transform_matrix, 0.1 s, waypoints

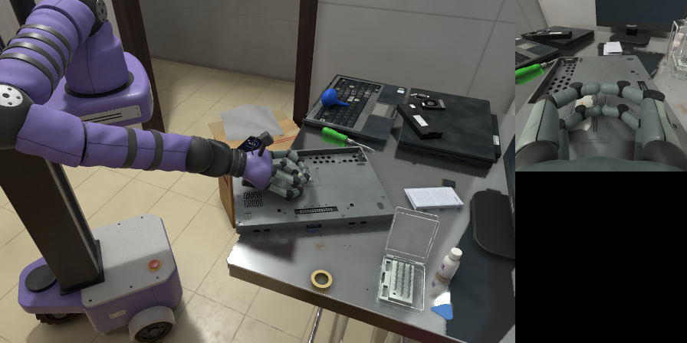R 430 -400 758, 90 -28 -33, -30 -95 0, 0, tips 18 -8 130, 18 6 130, -18 8 130, -18 -7 130. Camera 86 -946 1311, 30 71 -64, 92 -39 -1
matrix: 0.320 -0.299 0.899 0.430 -0.100 -0.954 -0.282 -0.400 0.942 0.001 -0.335 0.758; gripper: 0.000; thumb: 0.018 -0.008 0.130; index: 0.018 0.006 0.130; middle: -0.018 0.008 0.130; ring: -0.018 -0.007 0.130

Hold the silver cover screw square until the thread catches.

matrix: 0.328 -0.299 0.896 0.431 -0.103 -0.954 -0.280 -0.400 0.939 0.000 -0.344 0.760; index: 0.018 0.004 0.128; middle: -0.018 0.005 0.128; ring: -0.018 -0.004 0.129
